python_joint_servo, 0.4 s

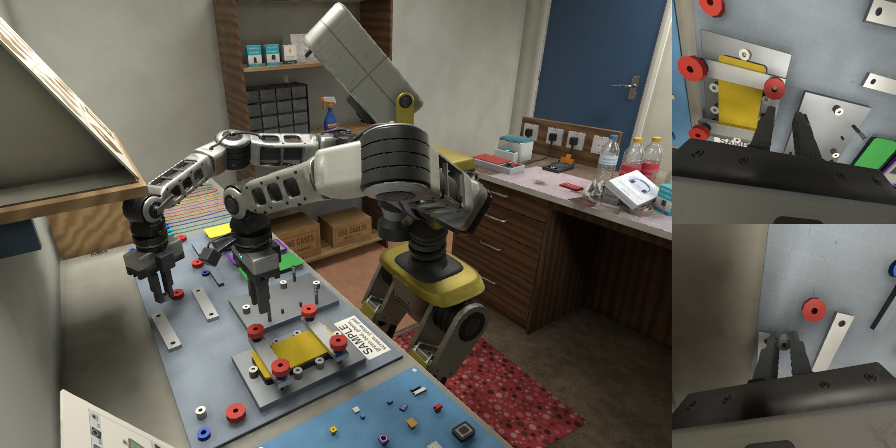R joints 98 16 -110 59 -74 79 -80, 571 -120 903, 1 0 -100, -87 -50 -1, 15. L joints 125 27 -124 106 -63 68 -110, 412 106 966, 0 0 -100, 9 -100 0, 24. Torso joints 373. Base. Camera 569 769 1425, -40 -82 -42, -89 45 -3
right.servo_j([1.711, 0.282, -1.918, 1.027, -1.295, 1.376, -1.400])
right.gripper.move(0.015)
left.servo_j([2.178, 0.478, -2.157, 1.857, -1.098, 1.190, -1.922])
left.gripper.move(0.024)
torso.move(0.373)
base.move(0.000, 0.000, 0.000)

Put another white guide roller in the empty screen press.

right.servo_j([1.844, 0.311, -1.927, 1.452, -1.274, 1.341, -1.036])
right.gripper.move(0.010)
left.servo_j([2.053, 0.515, -2.206, 1.540, -1.120, 1.232, -2.194])
